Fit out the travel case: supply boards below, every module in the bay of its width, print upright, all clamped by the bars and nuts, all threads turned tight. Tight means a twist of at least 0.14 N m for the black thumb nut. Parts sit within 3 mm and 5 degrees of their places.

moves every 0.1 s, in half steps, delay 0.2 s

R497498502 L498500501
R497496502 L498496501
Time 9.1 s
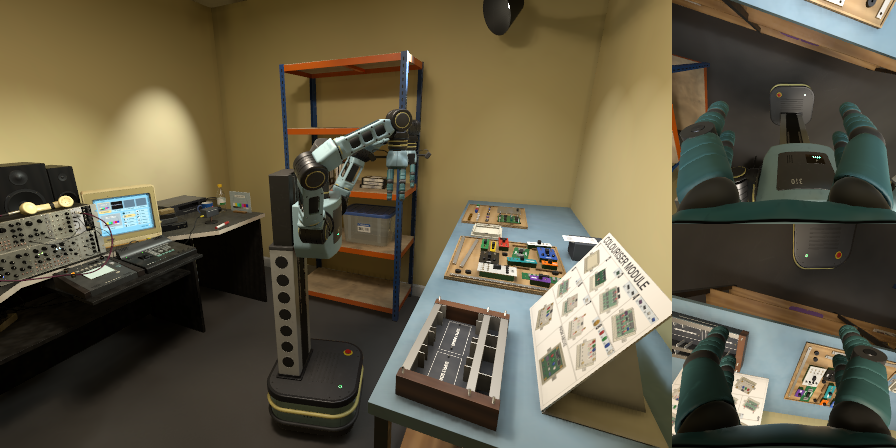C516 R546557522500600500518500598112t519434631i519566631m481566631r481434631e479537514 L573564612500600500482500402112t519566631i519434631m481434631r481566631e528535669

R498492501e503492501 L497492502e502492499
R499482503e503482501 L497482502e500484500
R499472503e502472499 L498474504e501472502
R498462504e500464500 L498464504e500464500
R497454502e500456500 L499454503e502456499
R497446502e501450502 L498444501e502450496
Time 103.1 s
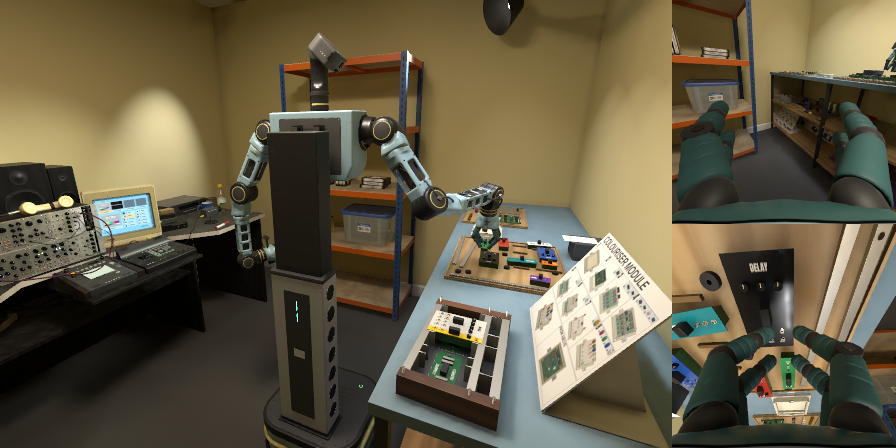C516 R650621585509597523408499539017t518484631i519517631m481516631r481483631e578566530 L444642632585491552551496414112t519566631i519434631m481434631r481566631e401571606

R510498537501488498500
hold
hold
hold
hold
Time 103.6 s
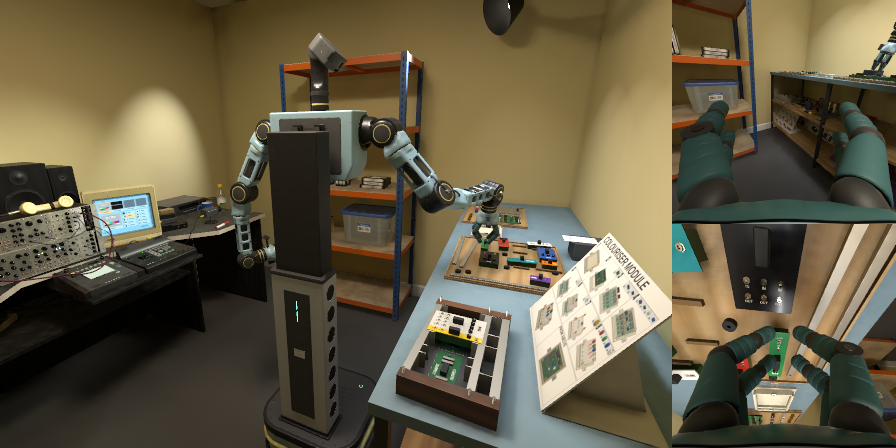C516 R652621591508597524405500532017t518484631i519517631m481516631r481483631e583564537 L443642632585490552551496414112t519566631i519434631m481434631r481566631e401571606

hold
hold
R497500497
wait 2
R498498499
R498498499
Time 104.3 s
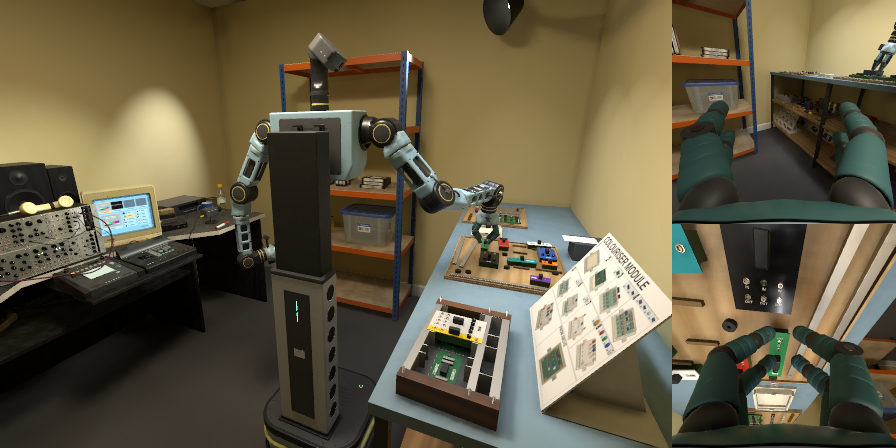C516 R651621591508597524405500532017t518484631i519517631m481516631r481483631e583565536 L443642632585490552551496414112t519566631i519434631m481434631r481566631e401571606

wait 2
B499497500
B496488500
B491474500
B486460500
B483451501
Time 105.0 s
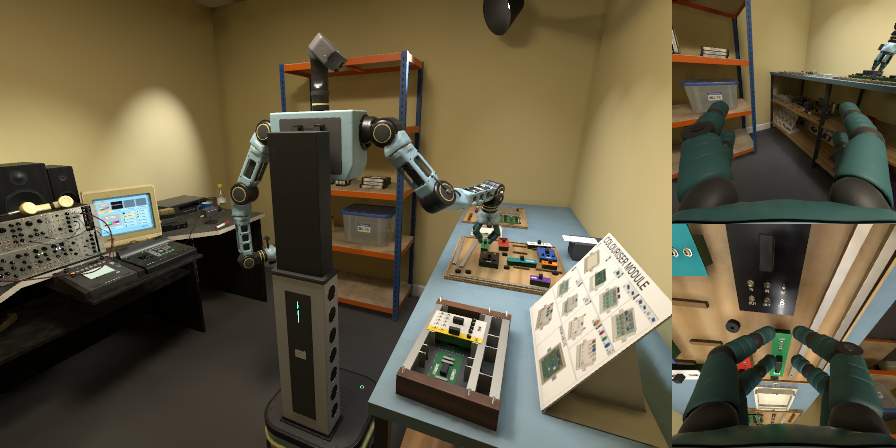C516 R656620587509597524405501532017t518484631i519517631m481516631r481483631e587565532 L448642628585490552551496414112t519566631i519434631m481434631r481566631e405571602

B482448501
B483450501
B485458500
B489469500
B494483500
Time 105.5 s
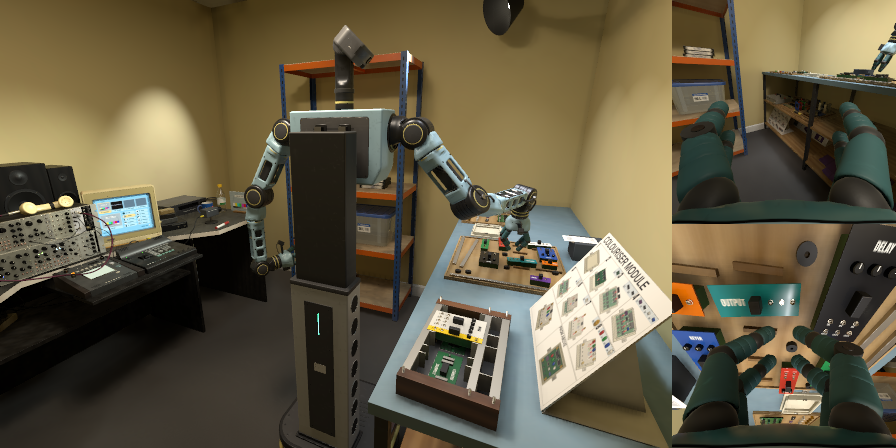C516 R676621567507597525405499532017t518484631i519517631m481516631r481483631e606565514 L468641607585491552552497414112t519566631i519434631m481434631r481566631e424571583

hold
hold
hold
hold
hold
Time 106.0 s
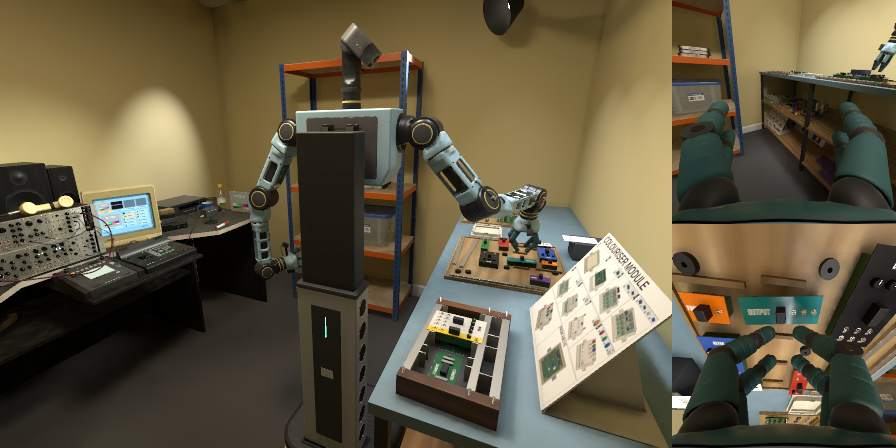C516 R677621566508597524405500531017t518484631i519517631m481516631r481483631e609565511 L469642607585490552552496415112t519566631i519434631m481434631r481566631e427571580

R501500496
hold
hold
hold
R499492498
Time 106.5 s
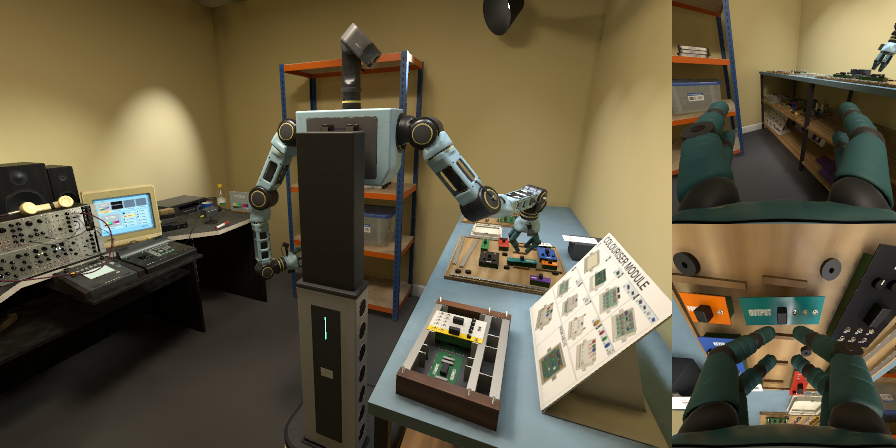C516 R677621566508597524405500532017t518484631i519517631m481516631r481483631e609565511 L469642606585490552552496414112t519566631i519434631m481434631r481566631e427571580

R501488496
R500488494
R499492496
hold
hold
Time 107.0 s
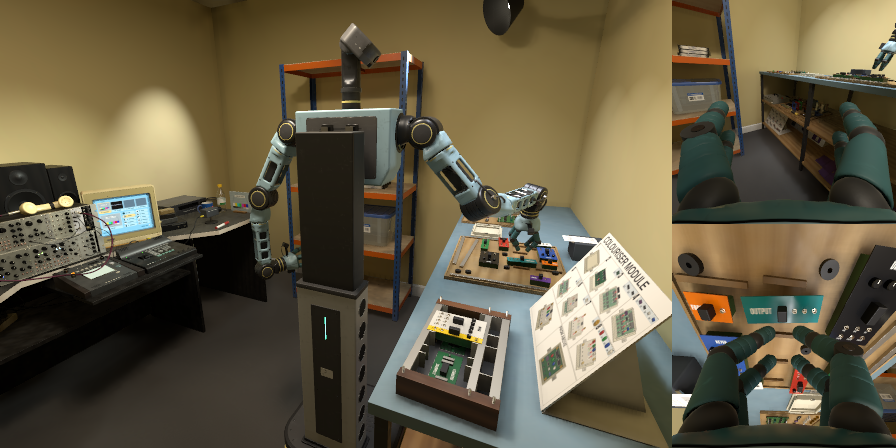C516 R677619565508597524405500532017t518484631i519517631m481516631r481483631e609564510 L469642606585490552552496414112t519566631i519434631m481434631r481566631e427571580

hold
R501512498
R503524497
R503532495
R501532498
R499530498501500498500
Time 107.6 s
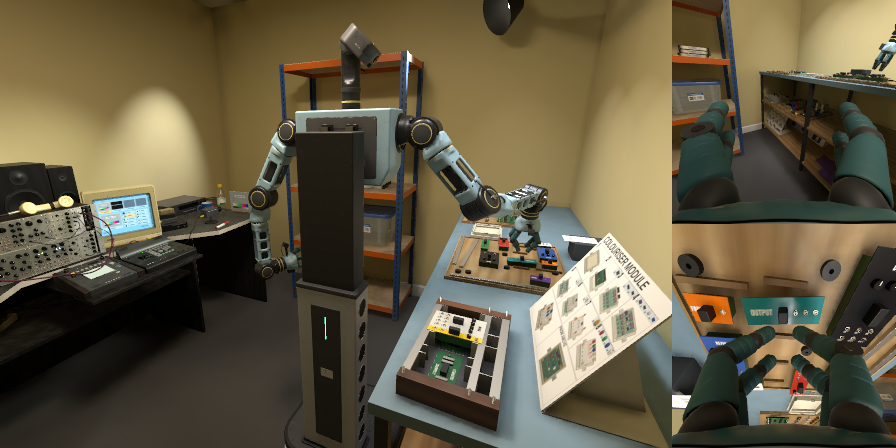C516 R678622565508597524405500531017t518484631i519517631m481516631r481483631e609564511 L469642606585490552552496414112t519566631i519434631m481434631r481566631e427571580

R498526499
R498518499
hold
hold
hold
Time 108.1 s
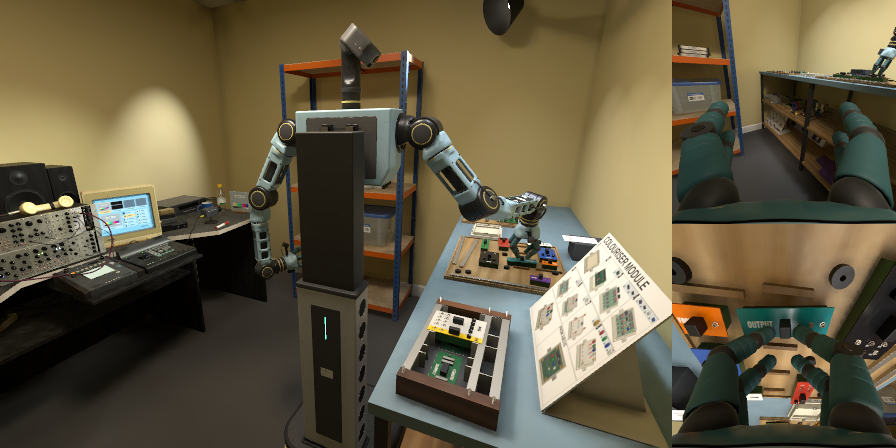C516 R678628565508596525405500531017t518484631i519517631m481516631r481483631e608565512 L469642606585490552552496414112t519566631i519434631m481434631r481566631e427571580

Rt500505500i500496500m500496500r500505500
hold
Rt500505500i500496500r500505500
Rt500505500i500501500m500496500r500505500
Rt501500500i500501500r500505500
Rt500499500m500496501r500505500
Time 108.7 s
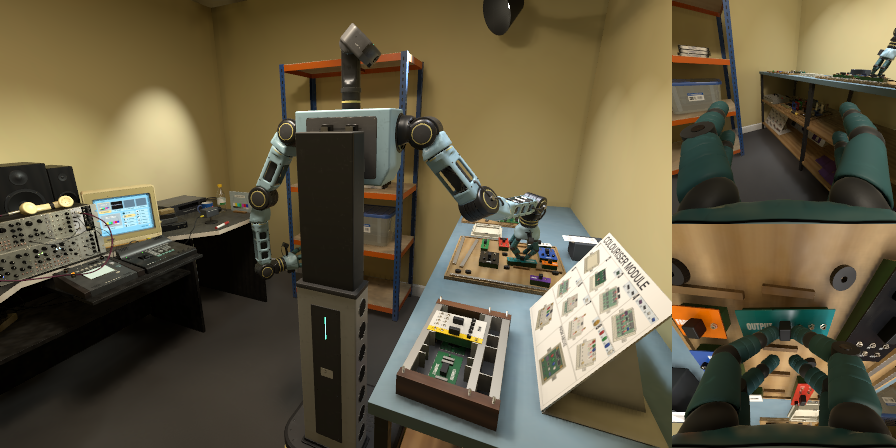C516 R678628565509596525405500531010t518488631i519514631m481512630r481489631e608565512 L469642606585490552552496414112t519566631i519434631m481434631r481566631e427571580

Rm500496501r500505500
Rm500496500r500504500
Rt500501500i500499500m500499500r500501500
Rt500510496i500486494m500487493r500513493
Rt500518491i500474487m500475485r500525484
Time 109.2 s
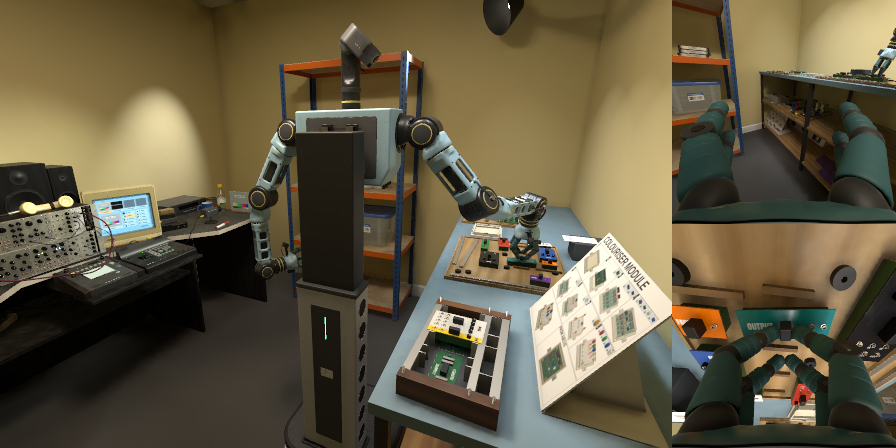C516 R678628565509596525405500531012t518488631i519516631m481508631r481494632e608565512 L469642606585490552552496414112t519566631i519434631m481434631r481566631e427571580

Rt500522487i500467480m500468477r500531477
R498494499t500521488m500469479r500530478
R498472499t500520489m500470479
R497446497500504500500
R492420488500522500500
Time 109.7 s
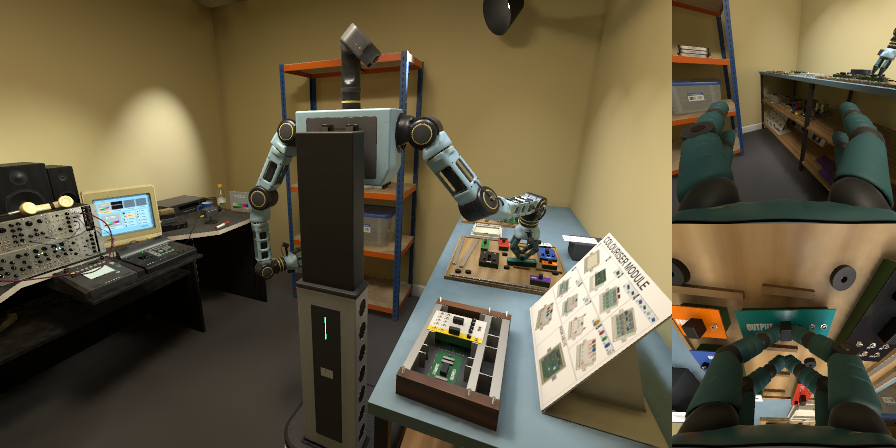C516 R678626565509596525405500532005t518491630i519513630m481506630r481496630e608565511 L469642606585490552552496414112t519566631i519434631m481434631r481566631e427571580

R484408473501546502500e479508470
R475420455501578502500e456522468
R465444439501604502500e438534478
R460468428501622502500e425540485
R456484423501628502500e421540499
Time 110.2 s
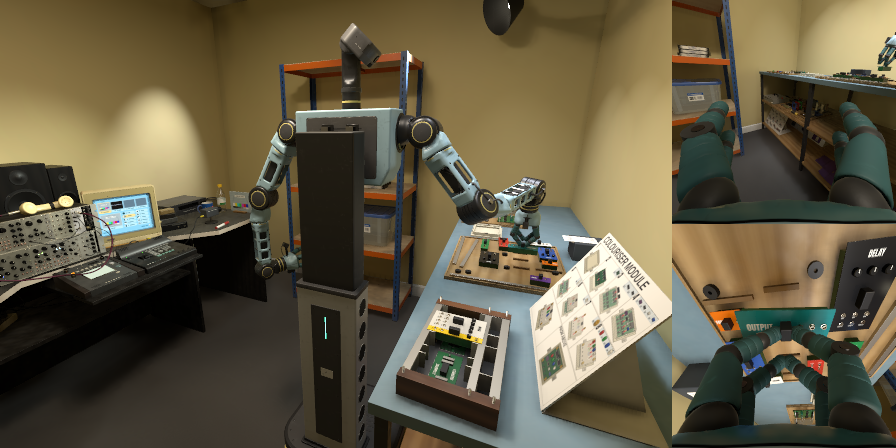C516 R674610557519596519430500571005t518491630i519513630m481506630r481496630e602568505 L469642606585490552552496414112t519566631i519434631m481434631r481566631e427571580

R453492420501630502500e422538509
R449498419500630500500e424534519
R444500418500632500500e426532526
R442500416500632500500e431526536
R437500416501632502500
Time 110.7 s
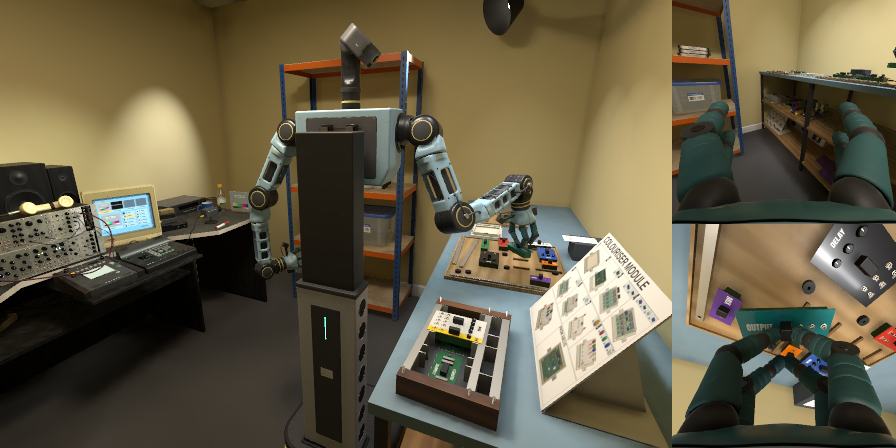C516 R665609541527596500507498600005t518491630i519513630m481506630r481496630e585576507 L469642606585490552552496414112t519566631i519434631m481434631r481566631e427571580

R436500416499632502500
R432502417499632502500
R430502418498632501500
R426502419498630501500
R424500419498630501500
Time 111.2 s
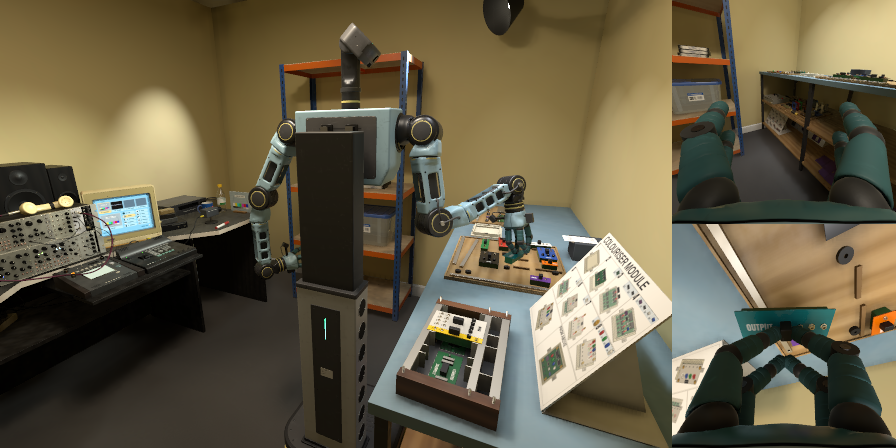C516 R652609523515597480586497551005t518491630i519513630m481506630r481496630e573579515 L469642606585490552552496414112t519566631i519434631m481434631r481566631e427571580

R422500420499632502500e475502561
R422500420499632502500e485498589
R420500418499632502500e500490608
R418502419497630503500e517484609
R415502417497630503500e536478594
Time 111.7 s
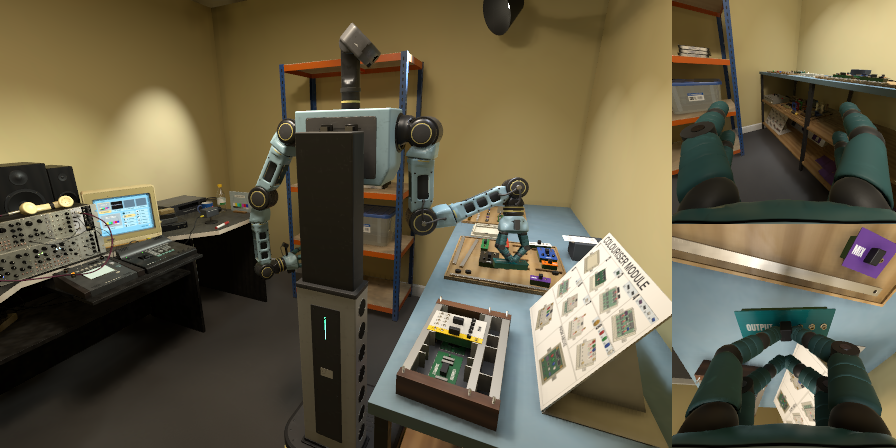C516 R633609504490597478587498451005t518491630i519513630m481506630r481496630e568580530 L469642606585490552552496414112t519566631i519434631m481434631r481566631e427571580

R414502414497630503500e554476570
R416500405499630502500e581472553
R416500397499630502500e614464537
R414502389499622502500e642454511
R412502383499612504500e655446476
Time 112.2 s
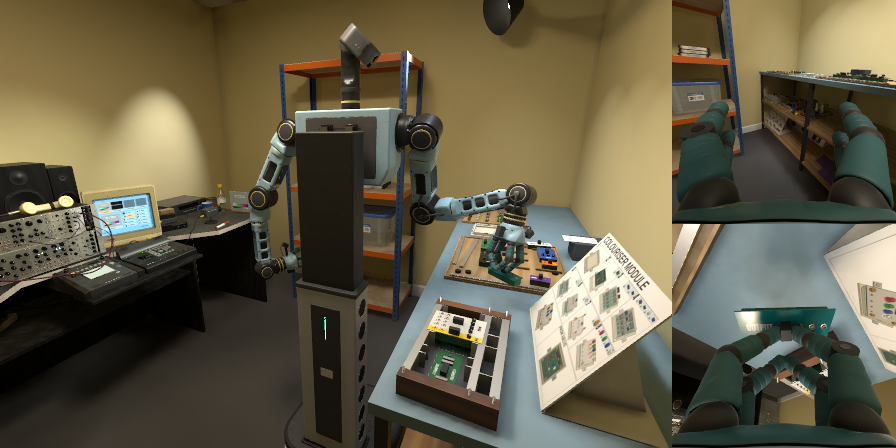C516 R617609486477597493520498402005t518491630i519513630m481506630r481496630e582574545 L469642606585490552552496414112t519566631i519434631m481434631r481566631e427571580

R412502377499594504500e652440434
R417502371499576504500e635440397
R420502366499550504500t500519490i500467480e589460372
R425502363499528502500e532490361
R430500359e438544355
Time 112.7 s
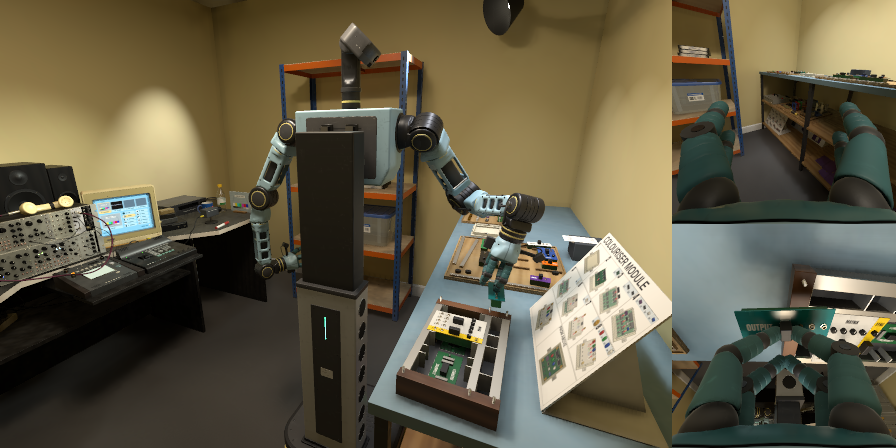C516 R598610457476596512453499412005t518491630i519513630m481506630r481496630e611563530 L469642606585490552552496414112t519566631i519434631m481434631r481566631e427571580

R432498359e364570351
R426496359e325560347
R420498360e332522349
R425502371e364488367
R437510391e400470393
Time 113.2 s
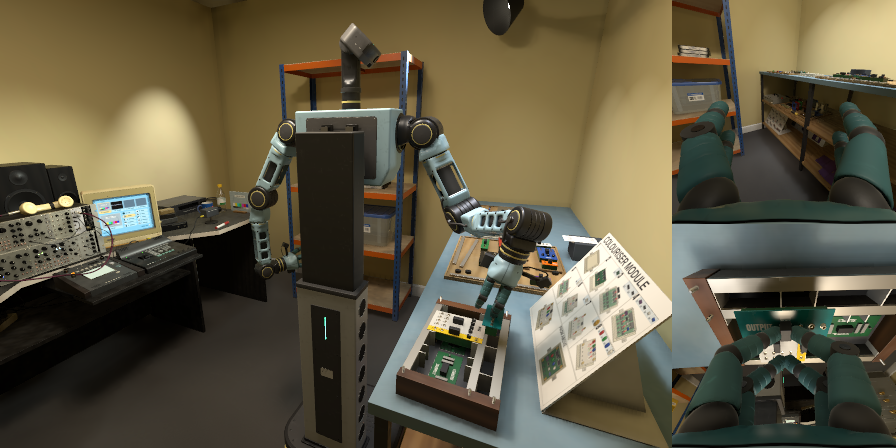C516 R585610430475596512451498413005t518491630i519513630m481506630r481496630e588572498 L469642606585490552552496414112t519566631i519434631m481434631r481566631e427571580

R457524425498502499500e431472430
R476538457e454482461
R489534484e471494485
R497520497
hold
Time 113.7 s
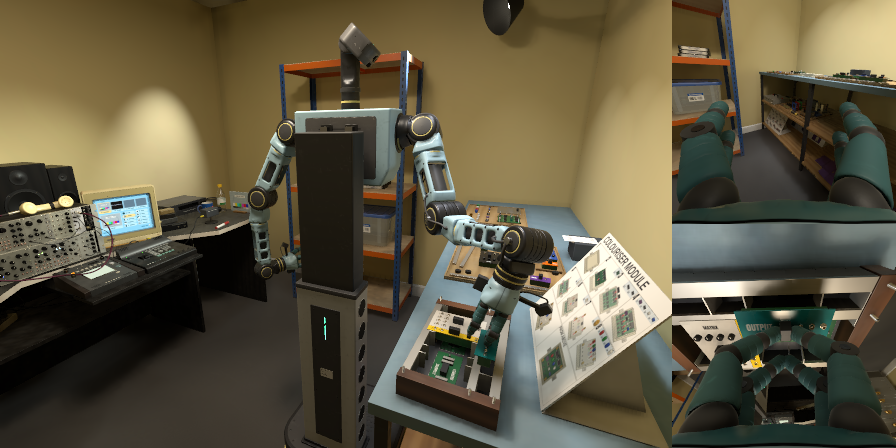C516 R576615414475596512450498413005t518491630i519513630m481506630r481496630e573567482 L469642606585490552552496414112t519566631i519434631m481434631r481566631e427571580

hold
hold
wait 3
R503498503
R504498505
hold
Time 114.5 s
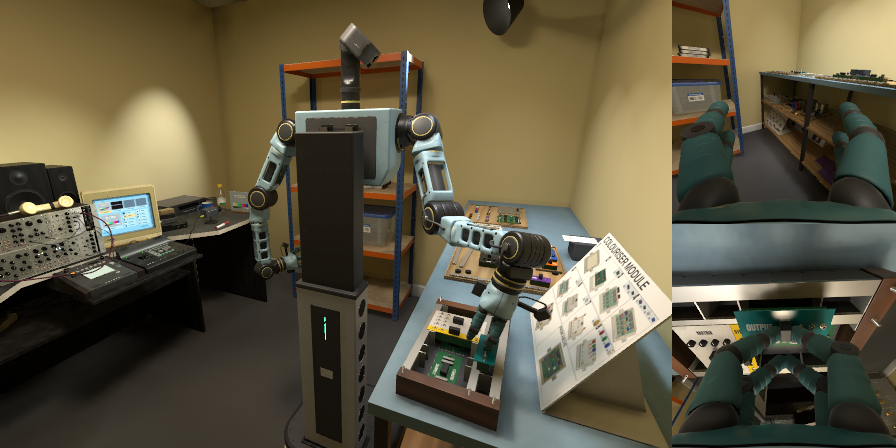C516 R576616414476596511450497413005t518491630i519513630m481506630r481496630e572568483 L469642606585490552552496414112t519566631i519434631m481434631r481566631e427571580

hold
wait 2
R504500501498498501500
R509502502496498501500
R511504501496498501500e497502503
R509506502e490500501
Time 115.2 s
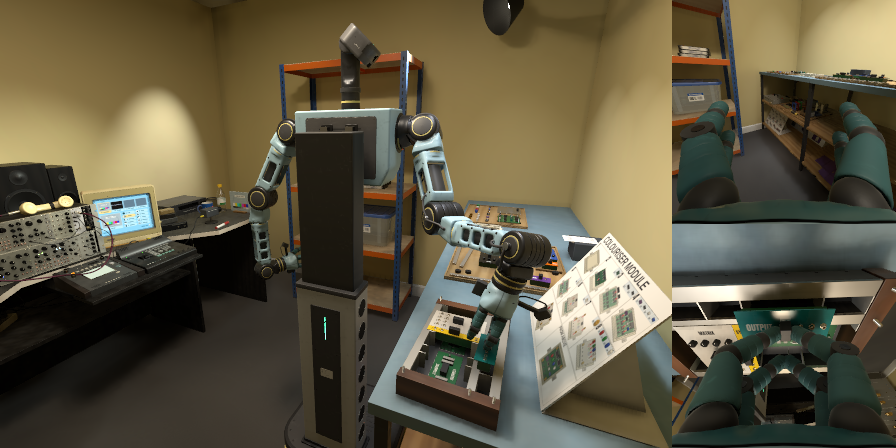C516 R577616415475596510451497413005t518491630i519513630m481506630r481496630e573568483 L469642606585490552552496414112t519566631i519434631m481434631r481566631e427571580

R505510503e487500497
R501510502e487500497
R501512502e487500497
R501512502e487498497
R501512502e487498497
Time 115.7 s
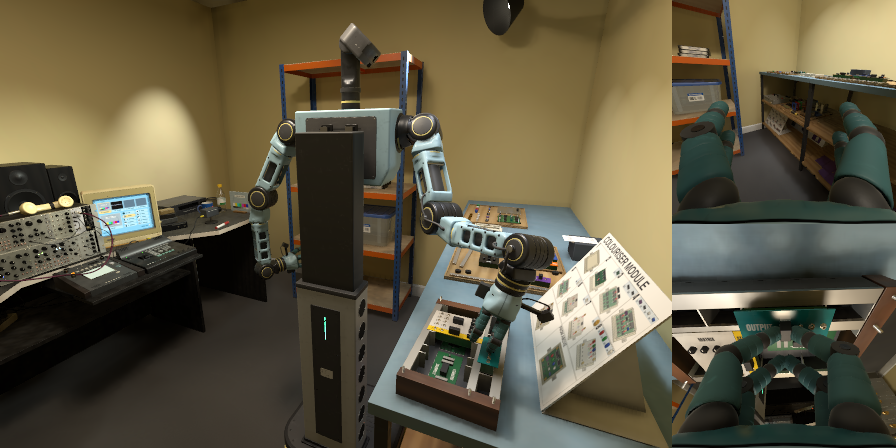C516 R578618415475596509451496413005t518491630i519513630m481506630r481496630e570568483 L469642606585490552552496414112t519566631i519434631m481434631r481566631e427571580

R501512502e487498497
R500512500e487498497
R500512500e489498497
R501512502e489498497
R501510502e489496497
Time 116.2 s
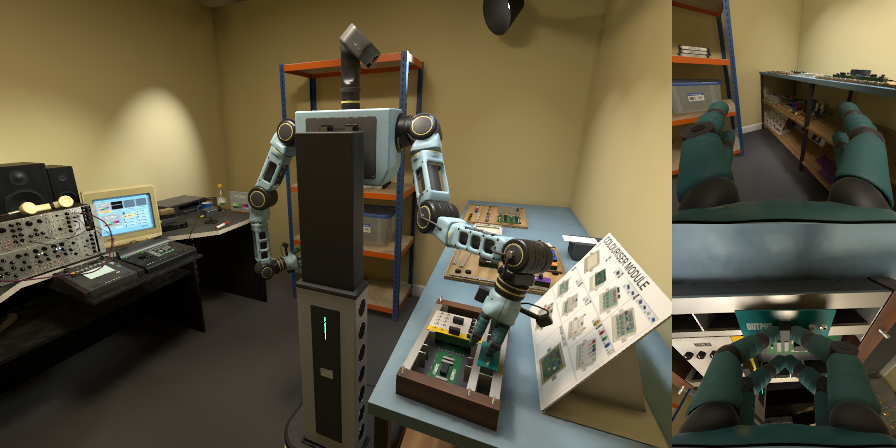C516 R578621415475596509451496413005t518490630i519512630m481506630r481496630e568567482 L469642606585490552552496414112t519566631i519434631m481434631r481566631e427571580

R501508502e489496497
R501506502e489496497
R501506502e489498497
R501504502
hold
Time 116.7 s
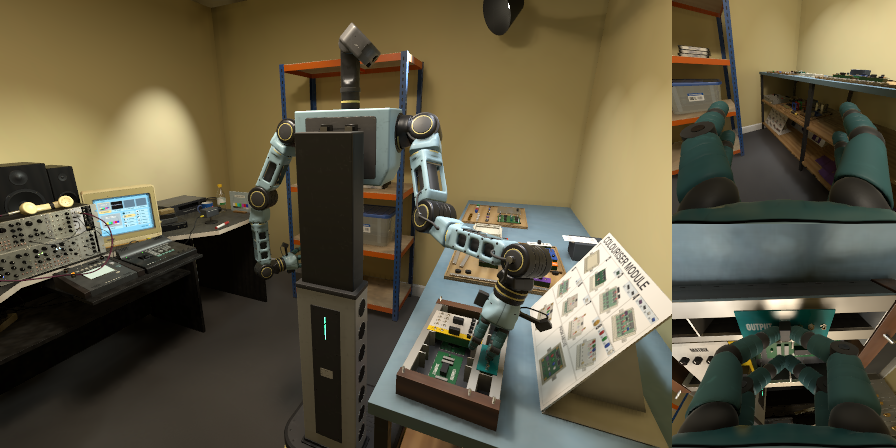C516 R578623415475596509451496413005t518491630i519512630m481506630r481496630e566567481 L469642606585490552552496414112t519566631i519434631m481434631r481566631e427571580

hold
hold
R501500502t500514494i500476487m500478487r500522487
R501498502t500504498i500493497m500493497r500507497e491498496
Rt500499500i500501500m500501500r500499500
Rt500497500i500503500m500503500r500497500
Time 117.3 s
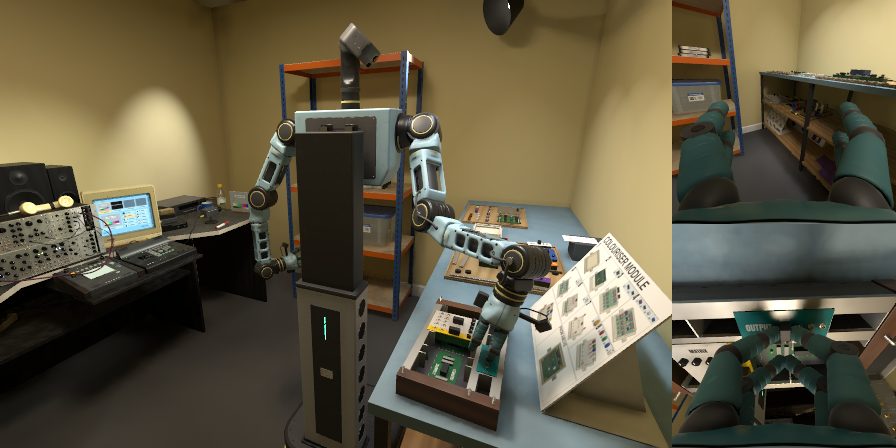C516 R578623415475596509451496413006t518490630i519513630m481506630r481495630e565567481 L469642606585490552552496414112t519566631i519434631m481434631r481566631e427571580

Rt500495500i500504500m500505500r500495500
hold
Rt500498500m500505500r500495500
Rt500499500i500499500m500505500r500494500
Rr500494500e491496496
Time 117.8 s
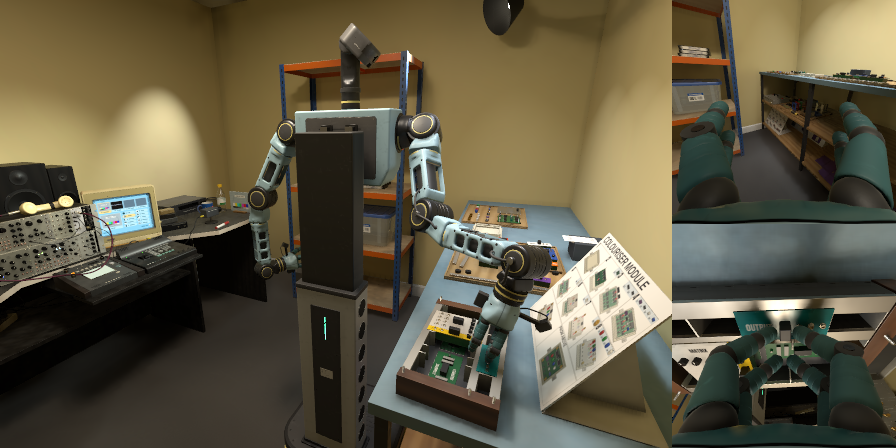C516 R578623415475596509451496413016t518485630i519517631m481512631r481489631e564566481 L469642606585490552552496414112t519566631i519434631m481434631r481566631e427571580

Rt500499500i500499500m500503500e474488488
Rt500499501e457478481
Re451472474
Re453470473
Rt500499500
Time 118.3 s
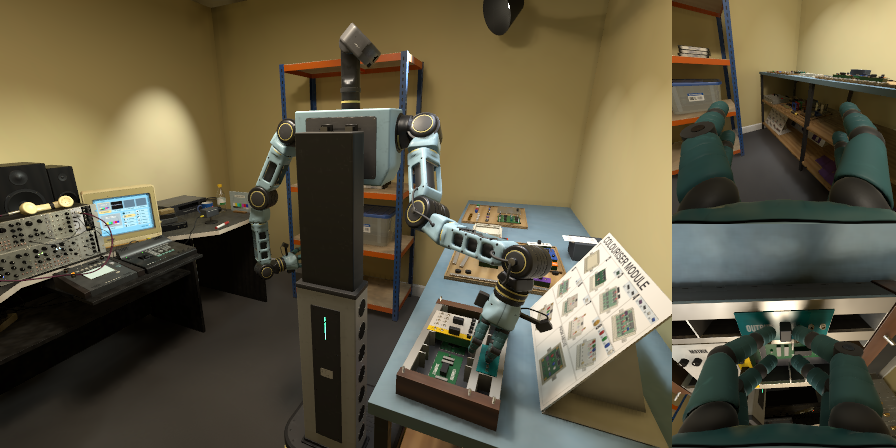C516 R578623415475596509451495413016t518484631i519516631m481516631r481484631e559563478 L469642606585490552552496414112t519566631i519434631m481434631r481566631e427571580

hold
hold
hold
R501476502t501499501
R502450506499498498500
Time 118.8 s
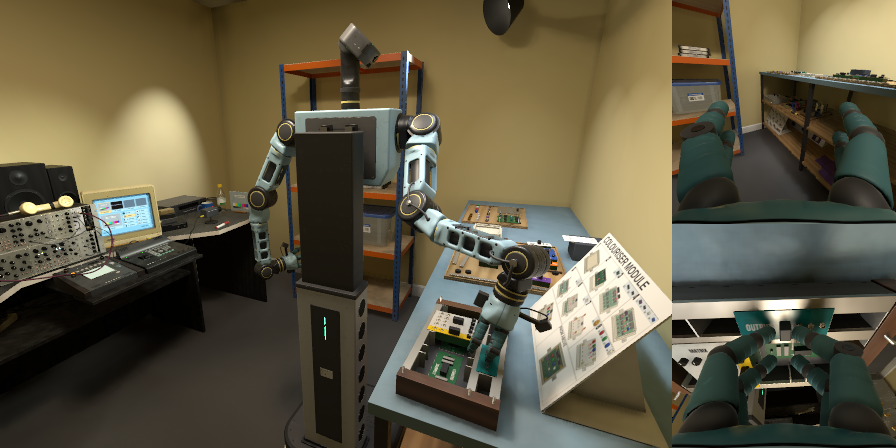C516 R578623415475596509451496413016t518484631i519516631m481516631r481484631e555561476 L469642606585490552552496414112t519566631i519434631m481434631r481566631e427571580

R508422523499492498500
R517412545502484499500
R532426580502472499500t499501500
R544448608502460501500e453510534
R556474630502452501500e446500529
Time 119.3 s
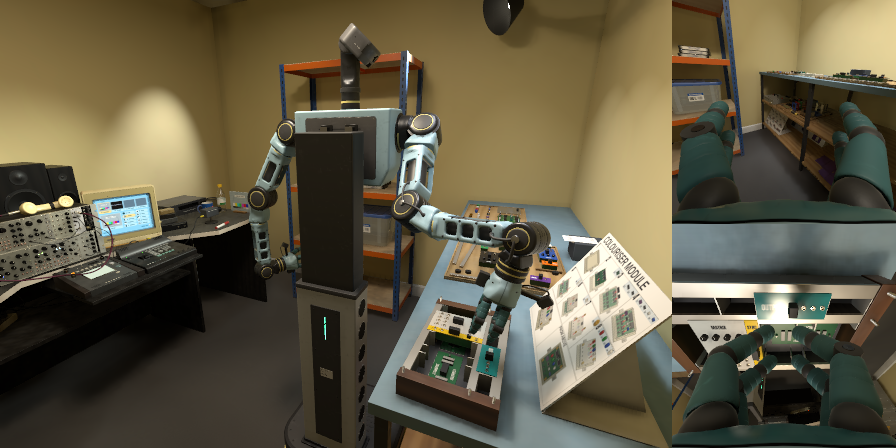C516 R580609420476597507458496409017t519483632i519516631m481516631r481484631e549562479 L469642606585490552552496414112t519566631i519434631m481434631r481566631e427571580

R563488638502450501500e448488516
R567498639504450501500e458478499
R571500638506448500500e478480489
R577502637506448500500e500482477
R582502633506448500500e525492477
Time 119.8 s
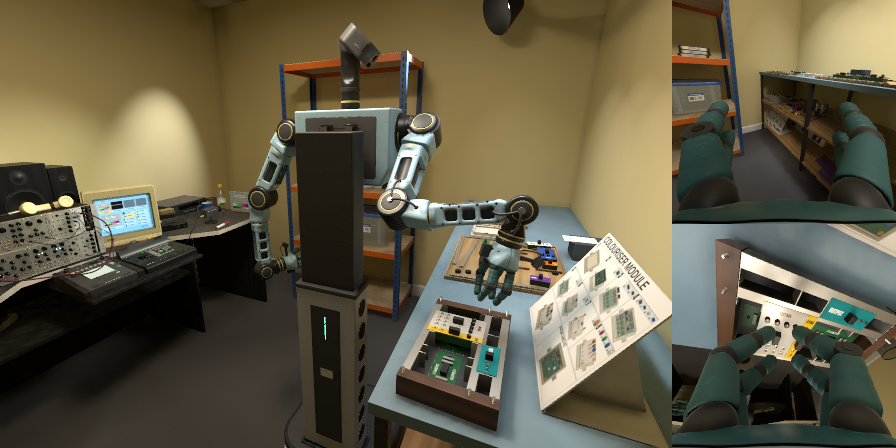C516 R595605451474596496498495400016t518484632i519516631m481516631r481484631e539560482 L469642606585490552552496414112t519566631i519434631m481434631r481566631e427571580

R589500629506450498500e547494466
R595500625506450500500e571504470
R602500621504450499500e593500462
R606500616504450499500e613498465
R613500610504450499500e631486464
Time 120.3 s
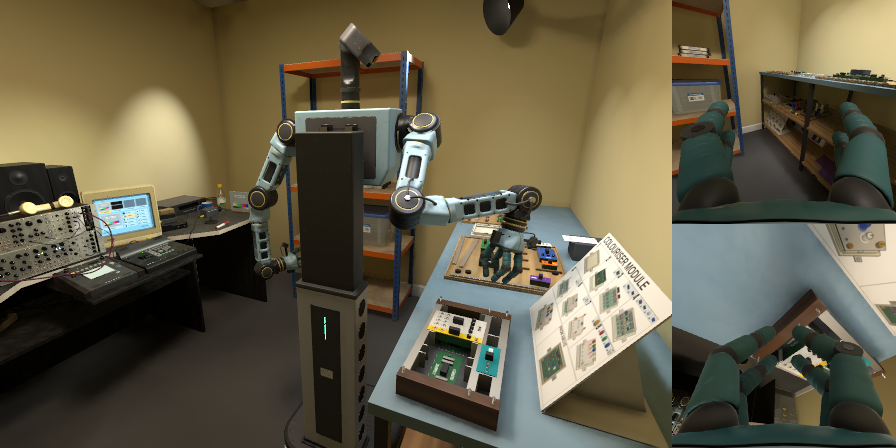C516 R612606474476596489531497405016t518484632i519516631m481516631r481484631e550559475 L469642606585490552552496414112t519566631i519434631m481434631r481566631e427571580

R618500607504450501500e646478472
R623500601502452501500e656472488
R628498596502454499500e661466504
R631498593502454499500e657460521
R633498590503454497500e655450534
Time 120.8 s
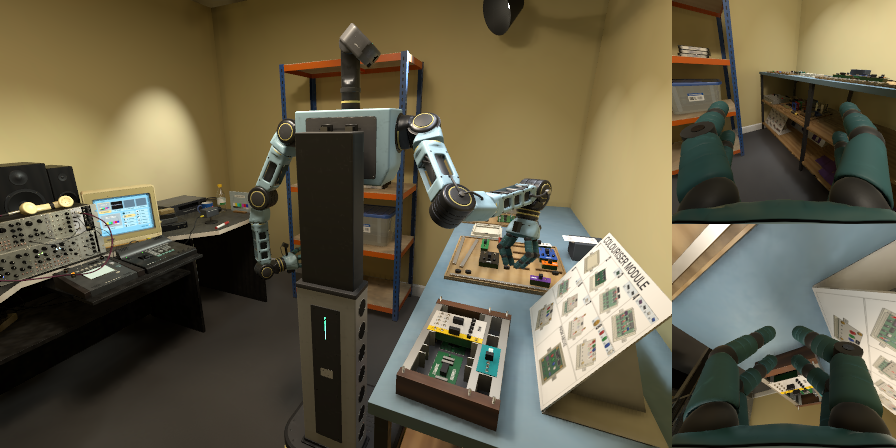C516 R640606498480596482565499424016t518484632i519516631m481516631r481484631e581555471 L469642606585490552552496414112t519566631i519434631m481434631r481566631e427571580

R626508588503456497500e642448548
R615520580503460497500e622456560
R592536562501468498500
R568548544501478498500
R542556526501486498500
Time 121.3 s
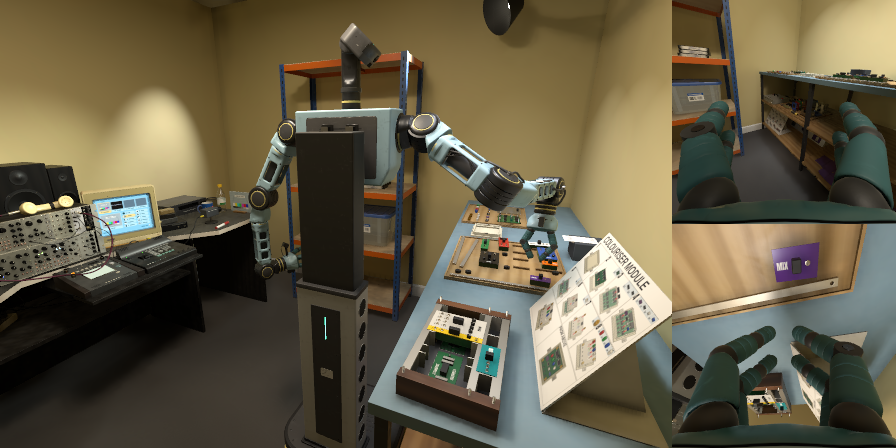C516 R663609513484596478583500444016t518484632i519516631m481516631r481484631e610546481 L469642606585490552552496414112t519566631i519434631m481434631r481566631e427571580

R522554513
R510538506503496495500
hold
hold
hold
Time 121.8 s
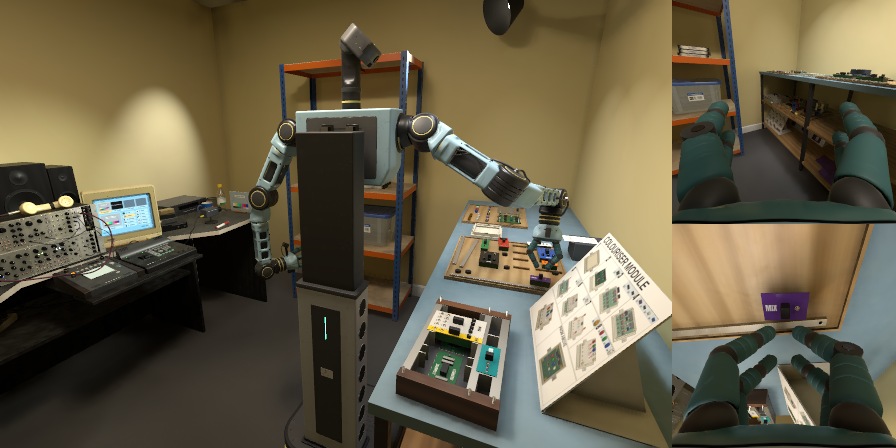C516 R669619516487596477586500449016t518484632i519516631m481516631r481484631e614547487 L469642606585491552552496414112t519566631i519434631m481434631r481566631e427571580

hold
hold
hold
R498498499
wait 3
R499512502
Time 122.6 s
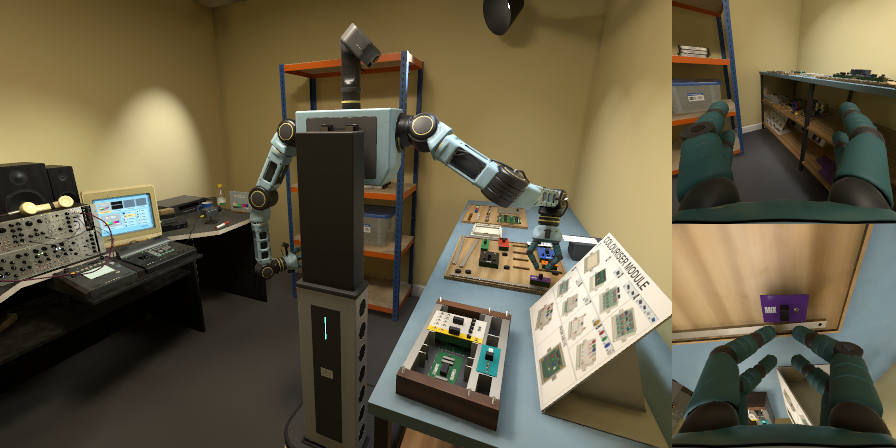C516 R668619516488597478586499449016t518484632i519516631m481516631r481484631e614547487 L469642606585490552552496414112t519566631i519434631m481434631r481566631e427571580

R499526504501502502500
R501534504
R501534502
R498530501
R498526499
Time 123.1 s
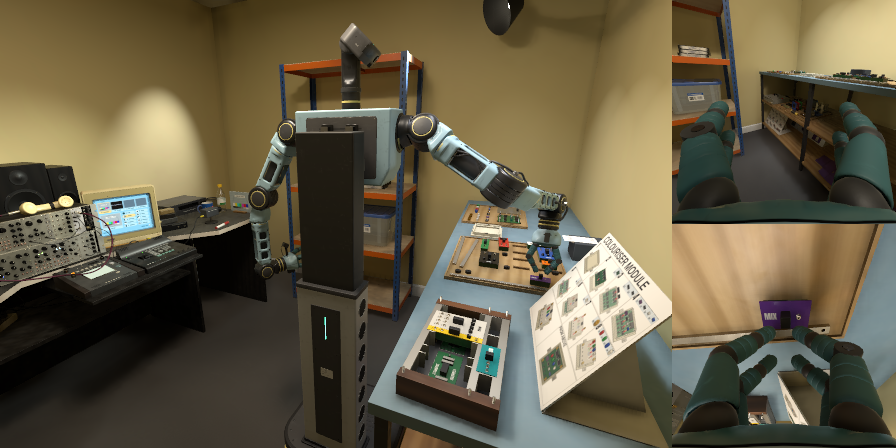C516 R669625517486597478586501449016t518484632i519516631m481516631r481484631e615549490 L469642606585490552552496414112t519566631i519434631m481434631r481566631e427571580

R498516501
hold
R498502501
hold
hold
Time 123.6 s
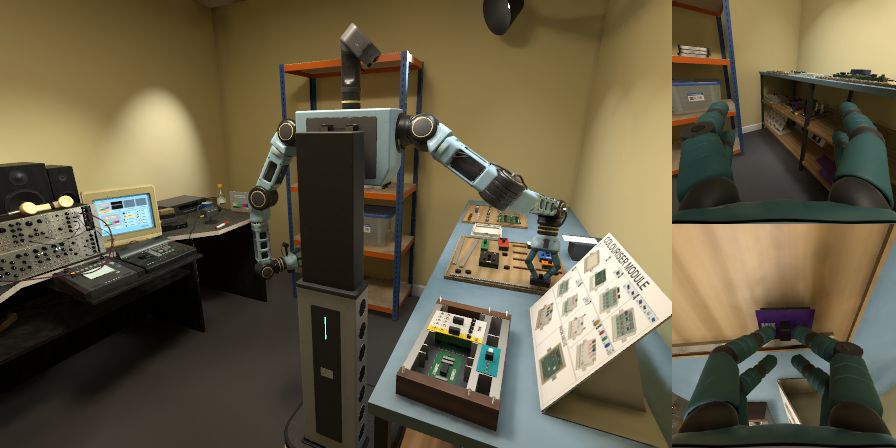C516 R669628517486597478586500449016t518484632i519516631m481516631r481484631e615550491 L469642606585490552552496414112t519566631i519434631m481434631r481566631e427571580

hold
Rt500506500i500496501m500496501r500504501
hold
Rt500506499i500496500m500496500r500504500
Rt500504500i500501500m500494500r500505500
Rt500501500m500494500r500506500
hold
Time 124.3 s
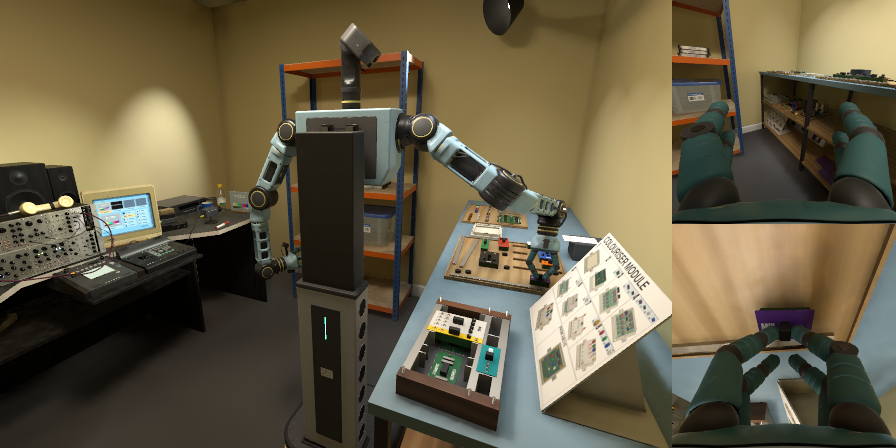C516 R669628517486597478586500449010t518489632i519515632m481511631r481489631e614550491 L469642606585490552552496414112t519566631i519434631m481434631r481566631e427571580

Rt500500499m500495500r500505500
Rt500507497i500491497m500493497r500507497
Rt500516493i500478490m500481489r500518489
Rt500523488i500468482m500471480r500528480
R498488501t500523487i500466479m500470478r500530478
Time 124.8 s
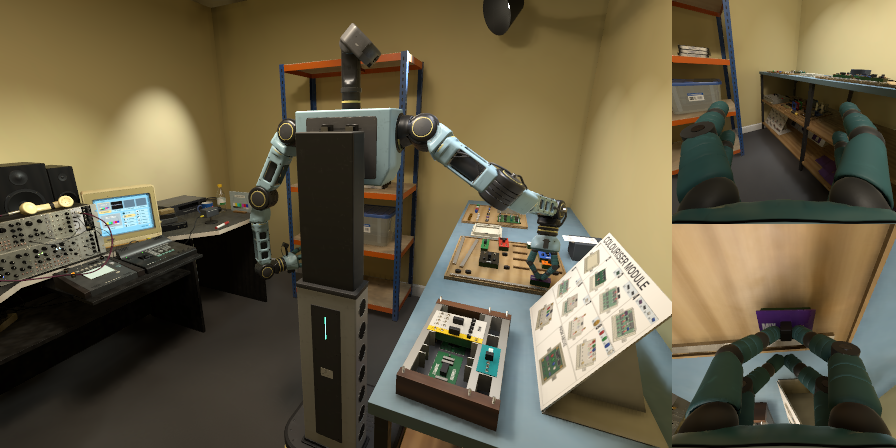C516 R669628517486597478586500449006t518492631i519514631m481505630r481495630e614550491 L469642606585490552552496414112t519566631i519434631m481434631r481566631e427571580

R498470501r500529479
R498446501
R498424501
R498416499m500471479
R499424498
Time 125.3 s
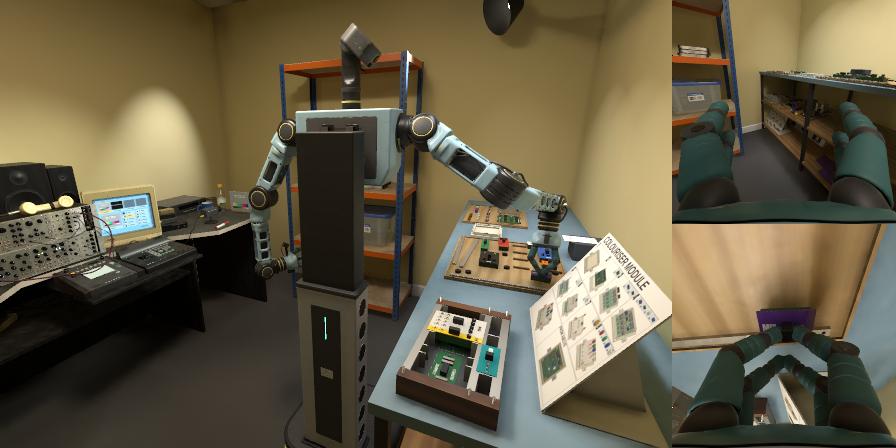C516 R669621517487597478586500449005t518493630i519514631m481505630r481495630e614548488 L469642606585490552552496414112t519566631i519434631m481434631r481566631e427571580

R498446501
hold
R498488501e506490498
hold
R499498498498500501500
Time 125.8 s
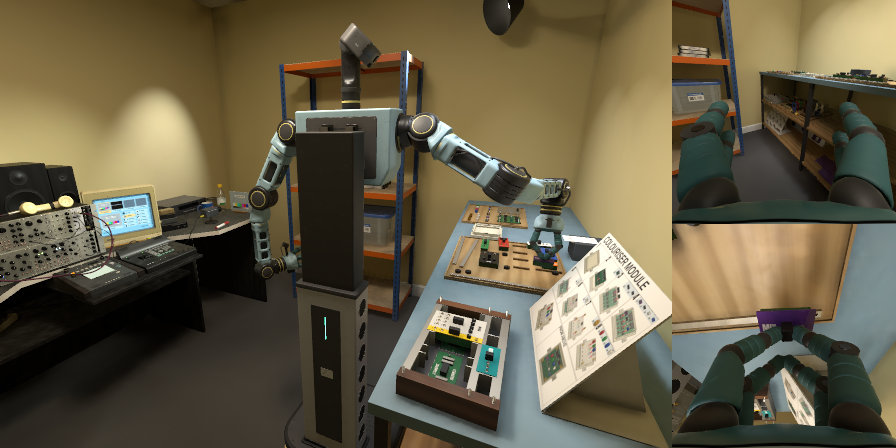C516 R669610517487597478586500449005t518493630i519514631m481505630r481495630e614545485 L469642606585490552552496414112t519566631i519434631m481434631r481566631e427571580

hold
R498498501
B499501500
B493506500
B482516500
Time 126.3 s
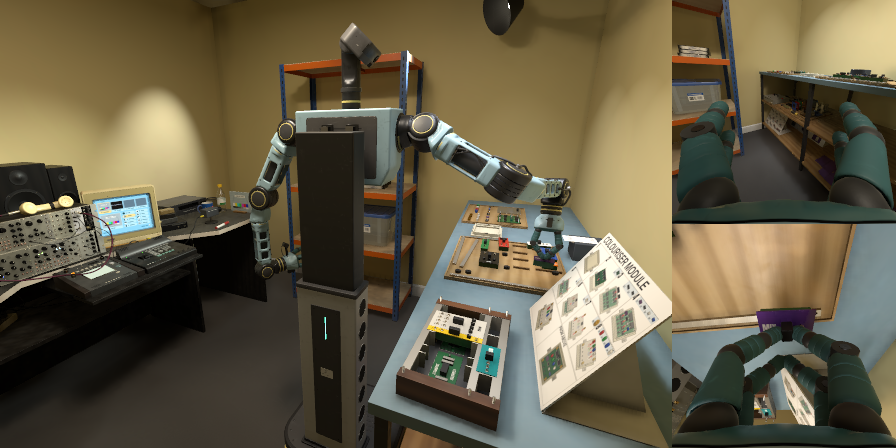C516 R669610517486596477586500449005t518493630i519514631m481505630r481495630e615544485 L469642606585490552552496414112t519566631i519434631m481434631r481566631e427571580

B471527501
B464533501
B464533501
B469528501
B480519501
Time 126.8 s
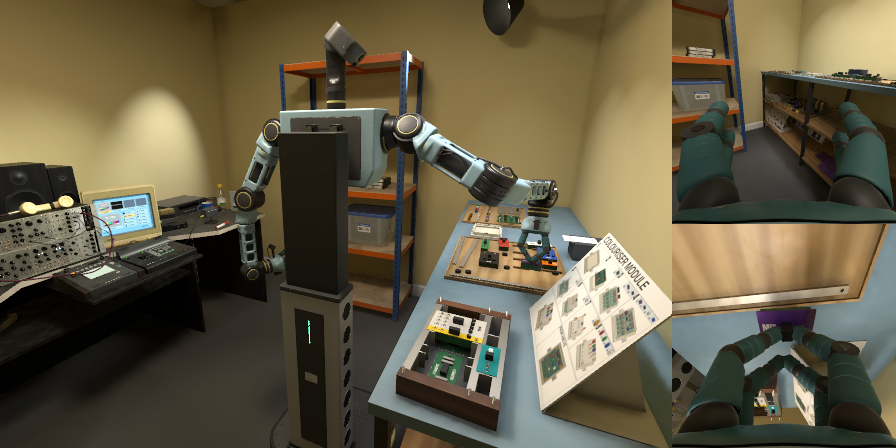C516 R649609509487597478586500449005t518493630i519514631m481505630r481495630e596544478 L450642598585490552552496415112t519566631i519434631m481434631r481566631e409571572

hold
hold
Rt501521488i500465478
hold
hold
